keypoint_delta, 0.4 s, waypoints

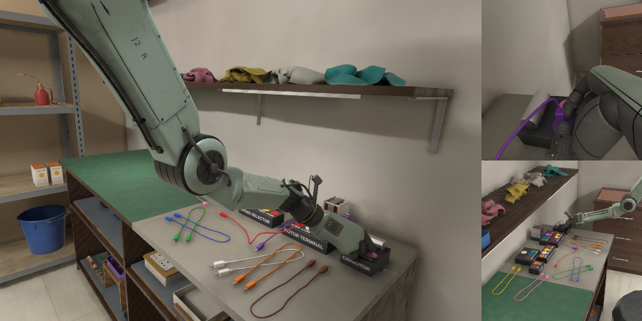R 339 424 730, 53 72 46, 63 3 -77, 0, tips 21 44 127, 24 70 130, 8 54 76, -14 52 68. Base. Camera 468, 1 25 97, 100 -3 0

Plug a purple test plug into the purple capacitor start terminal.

R500512500499501498499501498t504524485i505476484m500500500r500500499 B500500500
